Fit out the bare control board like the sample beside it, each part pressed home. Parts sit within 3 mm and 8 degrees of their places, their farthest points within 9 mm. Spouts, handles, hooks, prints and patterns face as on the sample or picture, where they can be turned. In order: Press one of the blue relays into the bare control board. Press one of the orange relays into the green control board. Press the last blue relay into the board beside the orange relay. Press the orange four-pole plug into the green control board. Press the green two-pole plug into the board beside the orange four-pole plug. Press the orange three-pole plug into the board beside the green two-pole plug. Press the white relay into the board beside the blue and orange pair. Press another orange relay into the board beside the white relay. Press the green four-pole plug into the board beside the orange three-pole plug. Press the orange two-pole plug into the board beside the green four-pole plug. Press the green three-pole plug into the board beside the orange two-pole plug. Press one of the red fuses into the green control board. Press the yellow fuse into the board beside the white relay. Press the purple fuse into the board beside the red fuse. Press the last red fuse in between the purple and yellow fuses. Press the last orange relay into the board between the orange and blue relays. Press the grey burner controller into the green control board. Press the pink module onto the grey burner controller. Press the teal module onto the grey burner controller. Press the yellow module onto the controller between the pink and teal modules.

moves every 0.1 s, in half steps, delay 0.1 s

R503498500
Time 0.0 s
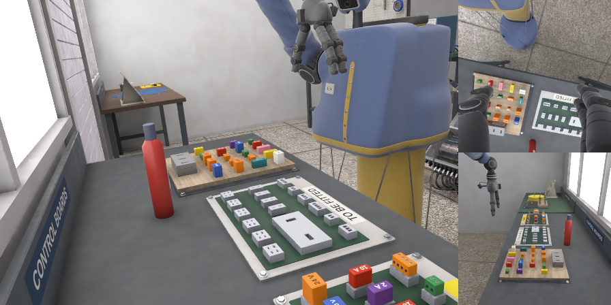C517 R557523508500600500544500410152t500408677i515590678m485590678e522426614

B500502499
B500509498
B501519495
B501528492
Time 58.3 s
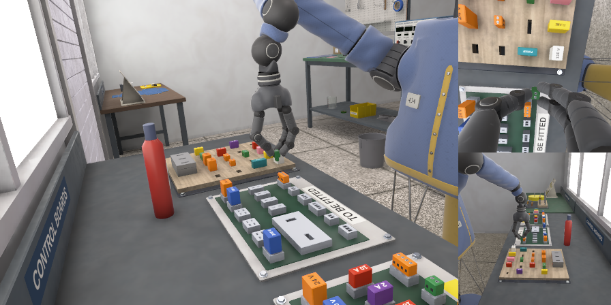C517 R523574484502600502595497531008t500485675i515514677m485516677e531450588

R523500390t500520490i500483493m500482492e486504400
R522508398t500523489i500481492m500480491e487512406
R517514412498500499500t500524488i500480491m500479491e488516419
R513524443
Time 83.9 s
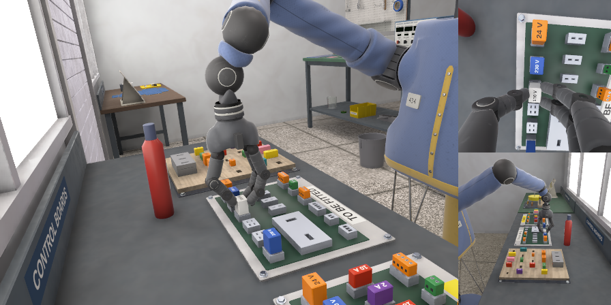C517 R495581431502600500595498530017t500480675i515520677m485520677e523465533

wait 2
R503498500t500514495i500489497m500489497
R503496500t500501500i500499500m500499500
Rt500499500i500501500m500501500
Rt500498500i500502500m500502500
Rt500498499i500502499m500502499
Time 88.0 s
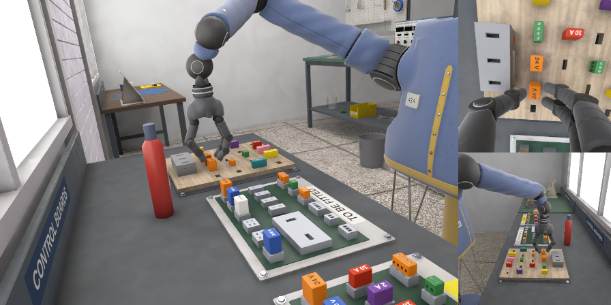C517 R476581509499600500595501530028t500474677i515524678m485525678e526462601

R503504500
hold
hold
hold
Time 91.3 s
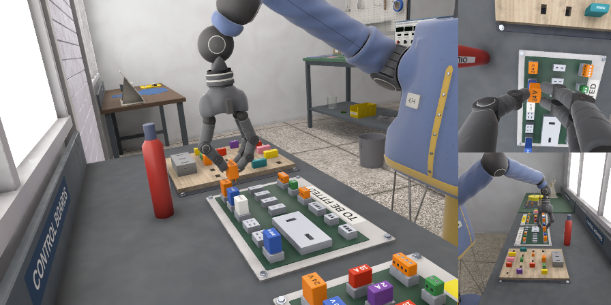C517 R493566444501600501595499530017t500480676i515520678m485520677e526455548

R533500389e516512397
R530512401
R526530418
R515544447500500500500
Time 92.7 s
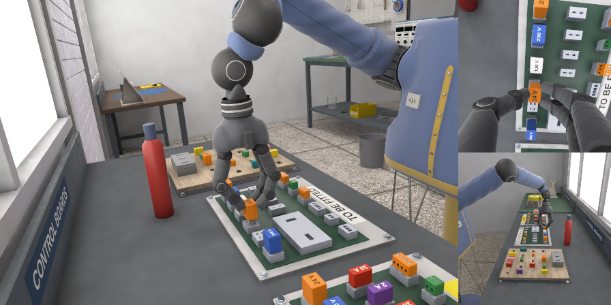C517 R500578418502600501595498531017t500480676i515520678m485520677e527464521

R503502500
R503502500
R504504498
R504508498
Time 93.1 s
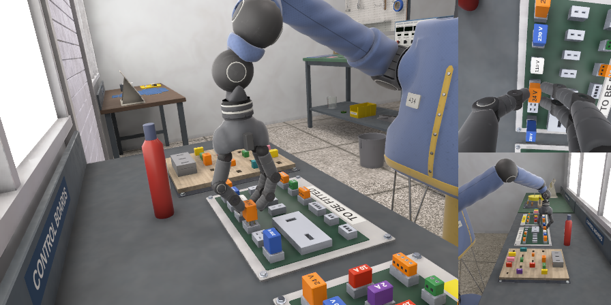C517 R499579418501600500595499532017t500480676i515520678m485520677e527465522

R501510498
R501508498
hold
R501506498500500500500
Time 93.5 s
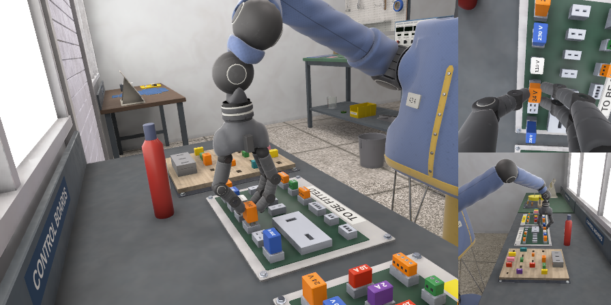C517 R500579418501600500595499532017t500481675i515520678m485520677e526465521

hold
R503506500
R503514500
R503522500
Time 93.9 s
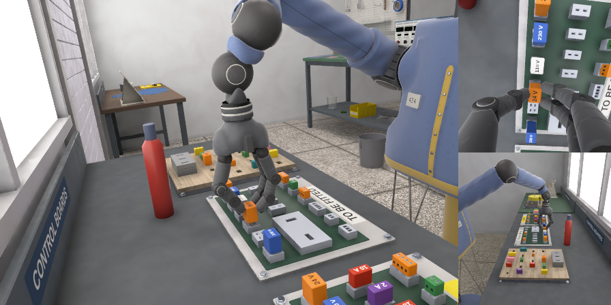C517 R500579418502600500595498532017t500481675i515520677m485520677e526465521

R501526498
R501528498
R501528498
R501526498
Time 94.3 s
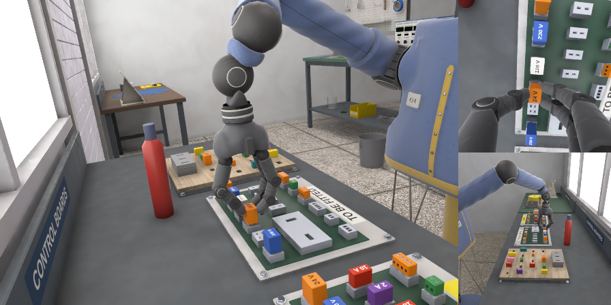C517 R500581418502600500595498532017t500481675i515520677m485520677e526467521

R503516500
R503510500
R503504500
R503500500
hold
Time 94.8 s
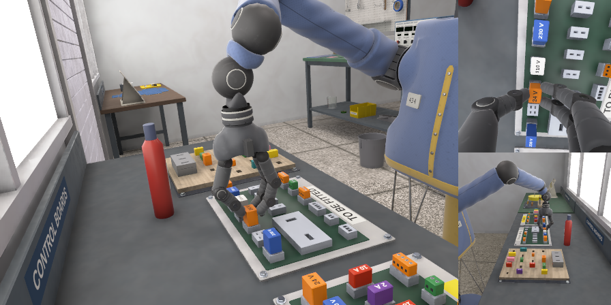C517 R499582418502600500595498532017t500481675i515520677m485520677e526467521

R503500500
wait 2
R503498500t500513495i500489497m500490497
R503496500t500501500i500499500m500499500
Rt500499500i500501500m500501500
Rt500498500i500502500m500502500
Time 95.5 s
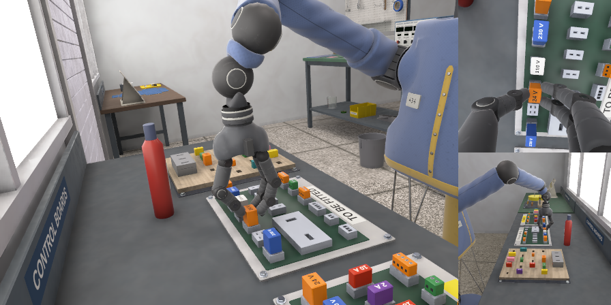C517 R500581418502600500595498532020t500479676i515521678m485521678e526466522

Rt500499499
R501496498
R502488497
R502478501
R500464514i500500499e509480511
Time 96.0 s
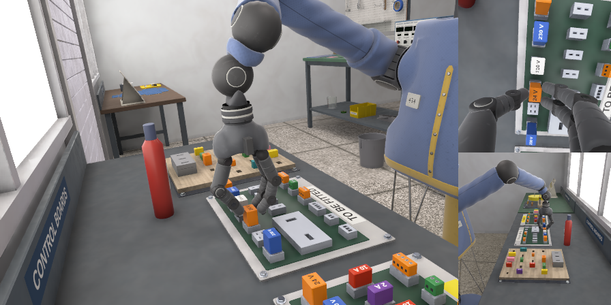C517 R499580418502600500595498532023t500478675i515523678m485523678e526466522

R493456534t500499501e507472529
R484466565t500497501i500501500m500501500e494478557
R476482591t500497501i500502501m500502500e486486580
R470494606t500497501e482492592
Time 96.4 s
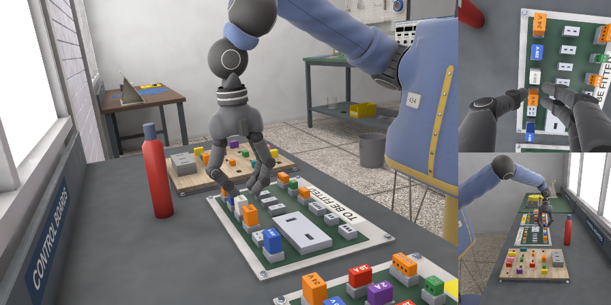C517 R497573428501600500595499532025t500476676i515523677m485523678e527460529

R471496609e484494593
R472496607e486494593
R474496604e492496589
R473496605502502501500e494498589
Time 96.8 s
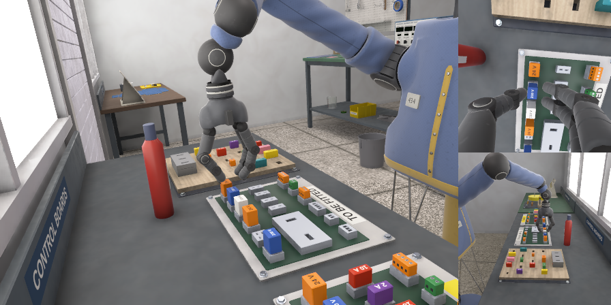C517 R491573450501600500595499532028t500474676i515524678m485525678e524458550

R472498607e497500588
R473498605e501500586
R471498604e502500584
R472496607502500501500e505502584
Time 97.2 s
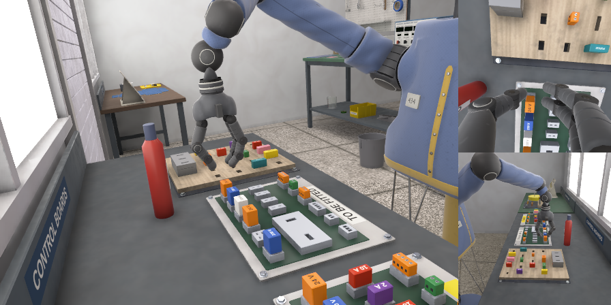C517 R485573473501600500595499531028t500474676i515524678m485525678e524457569

R473496605e508502583
R473498605e512506581
R471496604e514506578
R472498607e514508578
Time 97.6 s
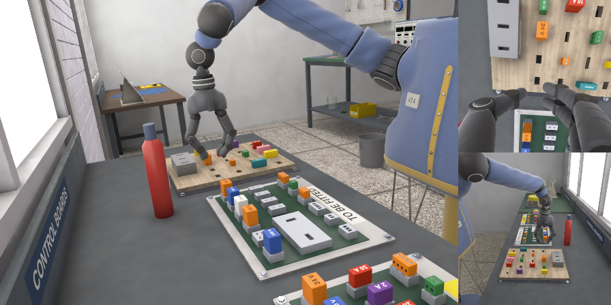C517 R478573496501600500595499531028t500474676i515524678m485525678e526457588

R472496607e515506576
R472496603e517508573
R471496604e520510570
R476498598502500501500e519512564
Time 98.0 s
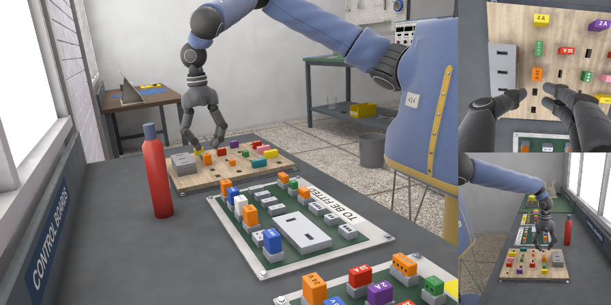C517 R472573518501600499595499531028t500474676i515524678m485525678e530458605

R478500587e517510556
R483506566
R488512545502502501500
R496514524
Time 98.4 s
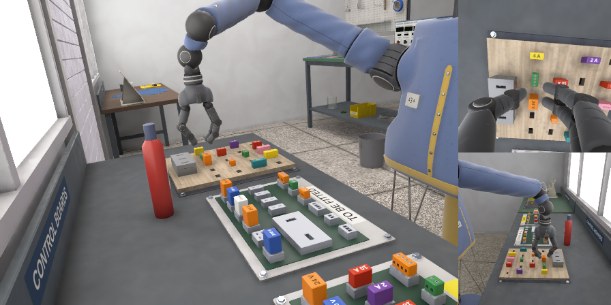C517 R467574535500600499595500531028t500474676i515524678m485525678e534460617

R500510507502500501500
R503504500
hold
hold
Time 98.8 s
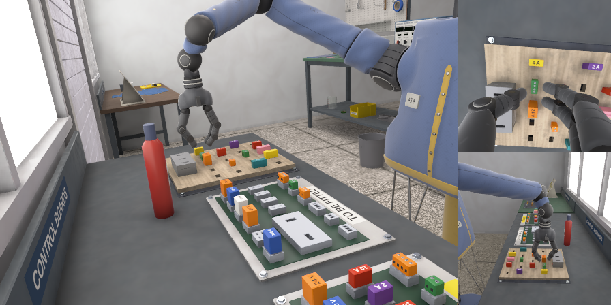C517 R467576537500600500595500531028t500474676i515524678m485525678e534462619

hold
hold
hold
R502496497
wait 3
R501510498t500502500i500499500
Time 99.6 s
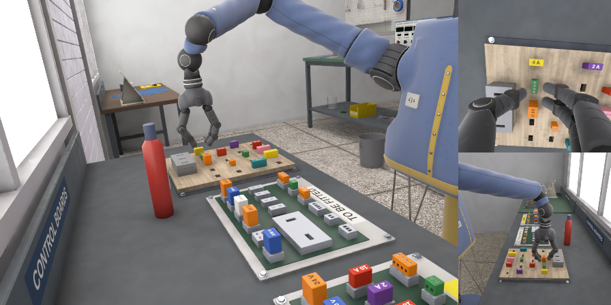C517 R467576537500600500595500531028t500474676i515524678m485525678e534461619

R502526497499500502500t500510497i500493498m500494498
R504536498t500502499i500498500m500499500
R503534500t500510497i500492498m500492498
R503526500t500497502i500501501m500500502
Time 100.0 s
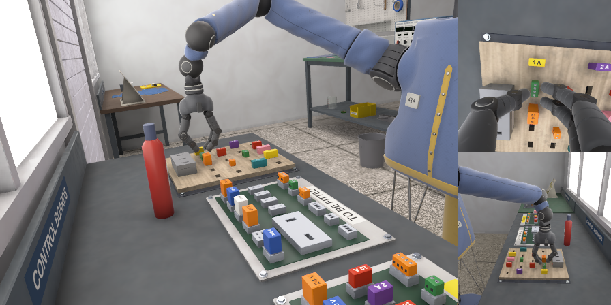C517 R467582537500600500595501531020t500479675i515521677m485522677e533464620

R503518500t500503500i500498500m500498500e492510497
R501508498t500494502i500503501m500503501
R502500497t500496501
hold
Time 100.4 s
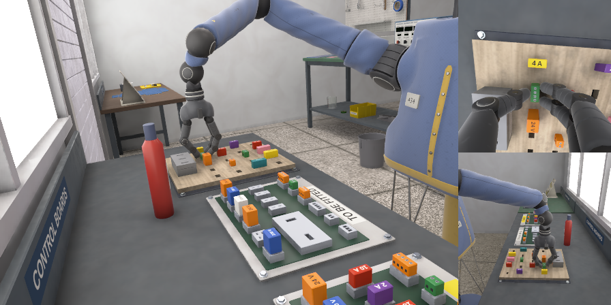C517 R467586537500600500595501531019t500479676i515520677m485521677e532466620

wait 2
Rt500505500i500496500m500496500
hold
Rt500505500
Rt500505500i500496500m500496500
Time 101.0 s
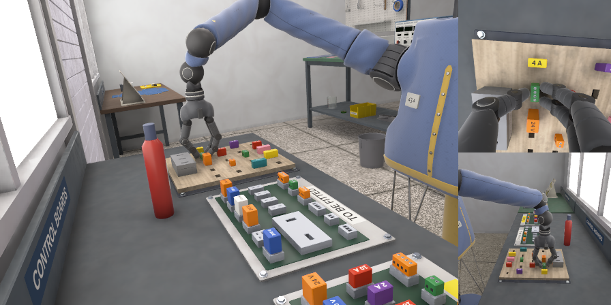C517 R467586537499600500595501531016t500480676i515519678m485519678e532466620

Rt500504498i500497499m500498499
R503498500t500514494i500490496m500490496
Rt500523488i500482492m500482492
Rt500526487i500480491m500480492
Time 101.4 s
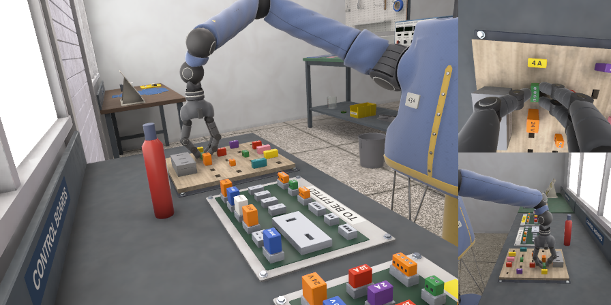C517 R467586537499600500595501531012t500483676i515517678m485518677e532466620

R503492500
R503484500t500524488
R502476497i500480491m500480492
R502468497
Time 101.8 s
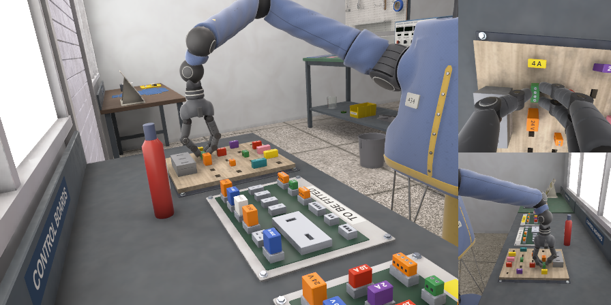C517 R467584537499600500595501531011t500484675i515517677m485517677e532466620

R502462497
R504456498
R510456490
R521456470
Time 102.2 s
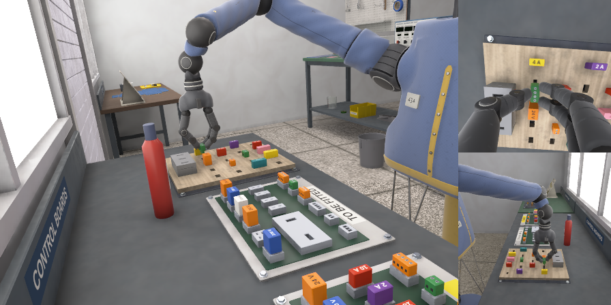C517 R467576537499600499595501531011t500484675i515517677m485517677e535462620

R537468447501500498500e500478468
R550480425e493482458
R560492410e486488454
R564498405e483494451
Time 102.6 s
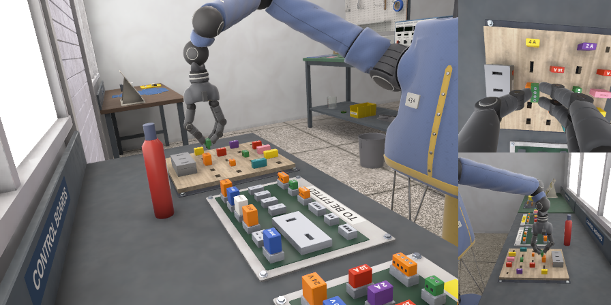C517 R474571525500600500595500531011t500484675i515517677m485517677e535458615

R564498408e482496449
R563498410500500497500e483498447
R563498410e482496441
R562498407e483496440
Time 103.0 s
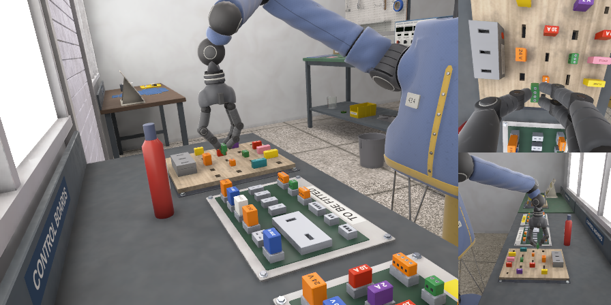C517 R489572504500600501595499531011t500484675i515517677m485517677e531455600

R562496407e485498438
R563498410e484500435
R563498410e486500432
R562498407500500497500e487500428
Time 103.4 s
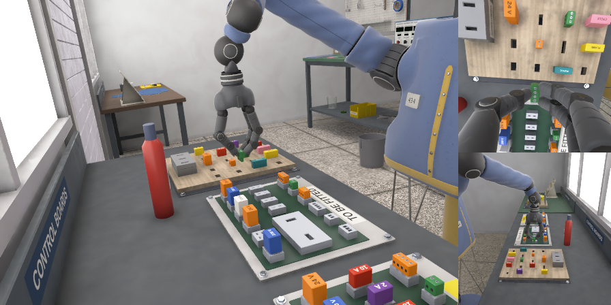C517 R500571487500600501595499531011t500484675i515517677m485517677e529454589

R561498409e488502426
R561498409e491500425
R564498408e493502422
R564498408e496504422
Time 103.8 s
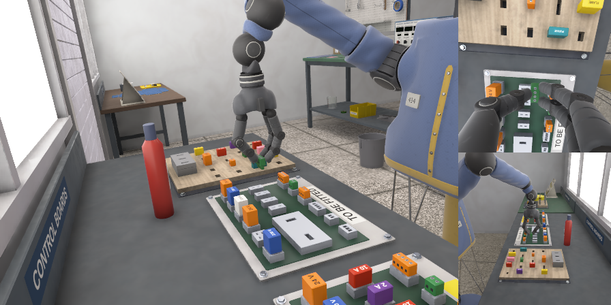C517 R512572468501600501595499531011t500484675i515517677m485517677e527452573

R561498409e497506420
R563498410e501506418
R563498410e504506417
R564498408500500497500e506508414
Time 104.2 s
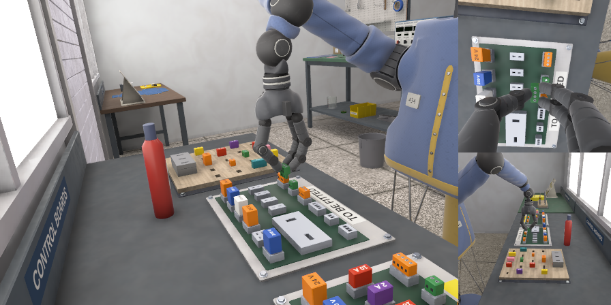C517 R525572448501600501595498531011t500484675i515517677m485517677e528452555

R558506414e505512416
R552520422e502520423
R539532444
R519538472
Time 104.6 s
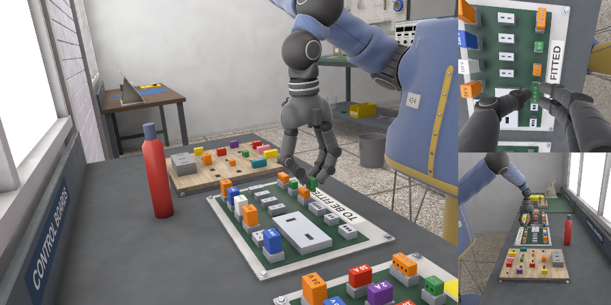C517 R536574431503600501595497530011t500484675i515517677m485517677e530454537

R507532493
R503522500
R503508500
R503500500
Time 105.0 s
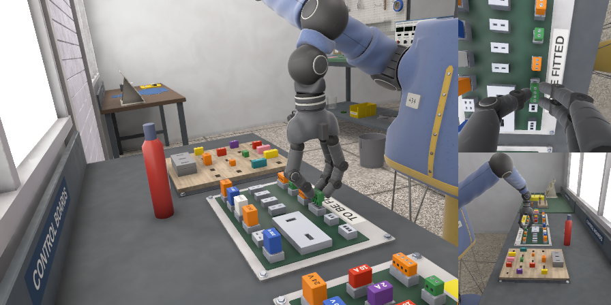C517 R537581429503600501595497530011t500484675i515517677m485517677e528458532

hold
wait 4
R503500500
hold
hold
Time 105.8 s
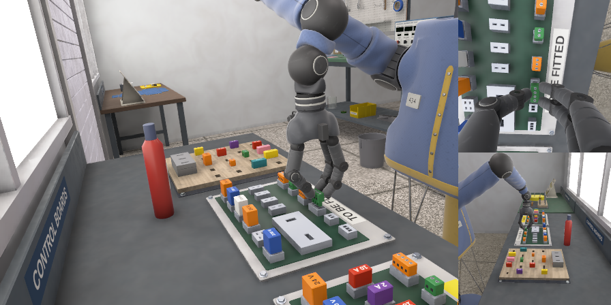C517 R537581429503600501595497531011t500484675i515517677m485517677e527458533

hold
R503500500500502500500
R502502501500504500500
hold
R503502500
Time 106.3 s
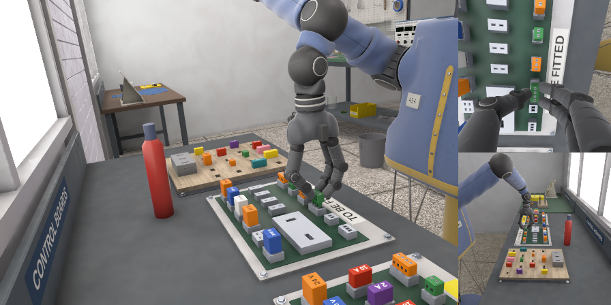C517 R537581430503600501596497529011t500484675i515517677m485517677e527459533

R504504498
R504506498
R503508500
R503508500
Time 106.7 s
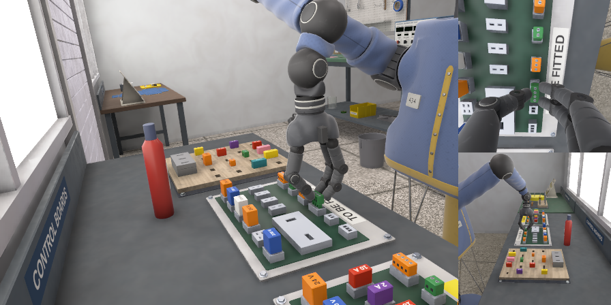C517 R537582430503600500596497529011t500484675i515517677m485517677e526459533

R501508498
hold
hold
hold
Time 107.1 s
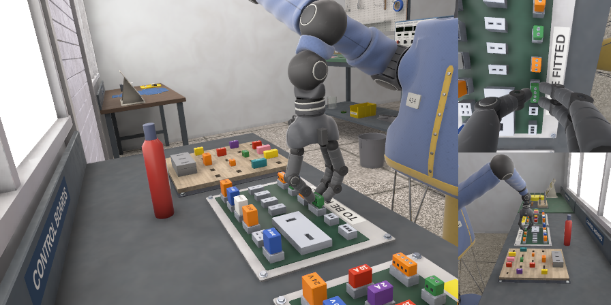C517 R537583430503600500596497529011t500484675i515517677m485517677e526460532

R503512500
R503520500
R503524500t500523489i500479491
R501526498
R501522498t500524488i500480492m500481492
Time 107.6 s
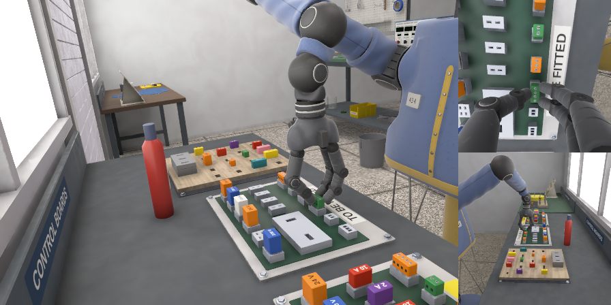C517 R537585430503600500596497529011t500484675i515517677m485517677e525461532

R503522500
R503518500
R503512500
R503506500
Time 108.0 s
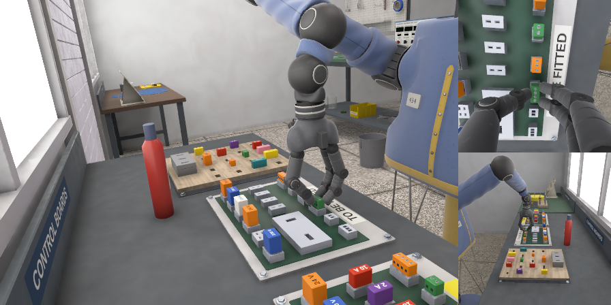C517 R537585430503600500596497529010t500484675i515517677m485517676e525462532

R503502500
R503500500
hold
hold
R503500500t500513495i500490497m500490497
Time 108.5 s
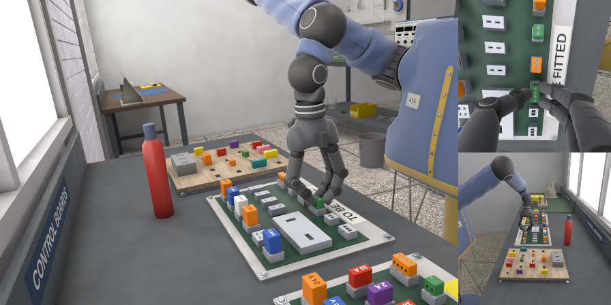C517 R537585430503600501596497529011t500484675i515517677m485518677e525461532

R503498500t500501500i500499500m500499500
Rt500499500i500501500m500501500
Rt500498500i500502500m500502500
Rt500499499
R501496498e502496497
R501488498
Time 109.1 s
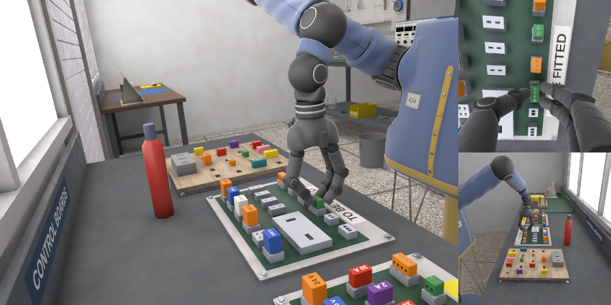C517 R537585430503600501596497529016t500481675i515519677m485520677e525461532

R503476500
R500460507
R492450519t500498501i500501500
R474458548t500497501
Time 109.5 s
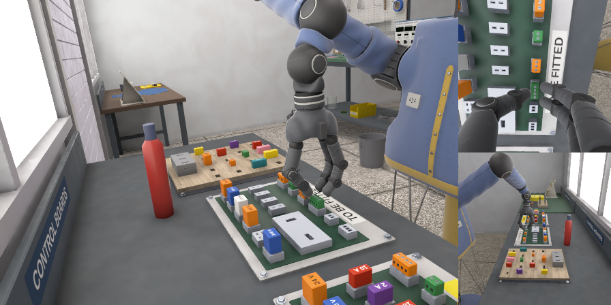C517 R536579431503600500596497529016t500481675i515520678m485520677e527458534

R460472575t500497501i500502500m500501500e496484575
R450488592t500497501m500501501e493490588
R449494594502500501500
R449496591
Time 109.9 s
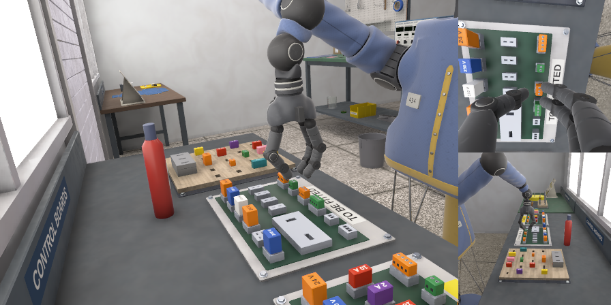C517 R526574449503600500596498529022t500477676i515521678m485521678e526454554

R449498591500498503500
R450498592e498502587
R450498592e504500586
R450498592e505502584
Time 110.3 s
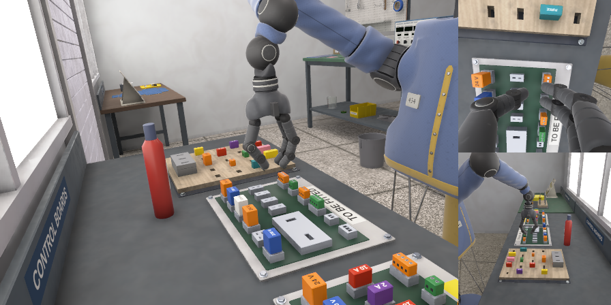C517 R517574466502600500595498530022t500477676i515521678m485521678e526454568

R449498594e506506582
R450496592e507506581
R450498592500500503500e508510579
R450496592e511510578
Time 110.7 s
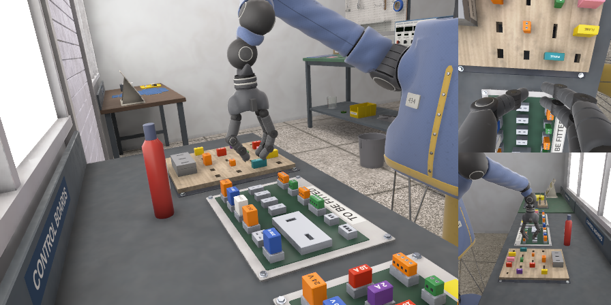C517 R506574486502600500595499530022t500477676i515522678m485521678e528455586

R450496592e513510575
R452496586502498501500
R456500577
R468504560
